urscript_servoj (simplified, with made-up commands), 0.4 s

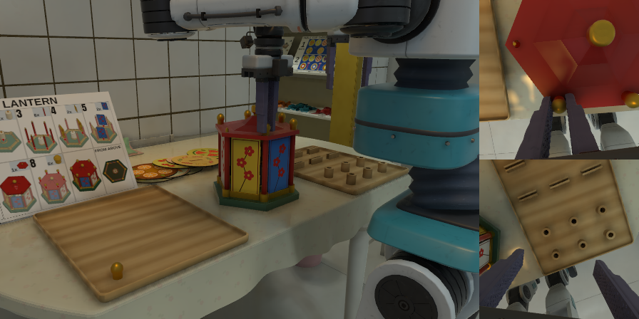R joints 118 67 -104 121 -75 95 -92, 367 -289 289, 0 0 -100, -56 -83 0, 100. L joints 87 26 -85 112 89 -94 86, 378 60 210, 1 0 -100, -1 -100 0, 20. Torso joints 393. Base. Camera -203 745 391, 67 -69 -28, -71 -70 1
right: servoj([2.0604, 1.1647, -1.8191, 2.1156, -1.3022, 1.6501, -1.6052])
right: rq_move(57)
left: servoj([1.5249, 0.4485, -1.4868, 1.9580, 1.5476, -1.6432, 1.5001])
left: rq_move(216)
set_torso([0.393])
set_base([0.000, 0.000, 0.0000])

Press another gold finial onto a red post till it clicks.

right: servoj([2.0603, 1.1615, -1.8188, 2.1111, -1.3005, 1.6513, -1.6066])
left: servoj([1.5169, 0.4510, -1.4935, 1.9580, 1.5423, -1.6401, 1.4974])
left: rq_move(255)
set_torso([0.392])
set_base([0.000, 0.000, 0.0001])
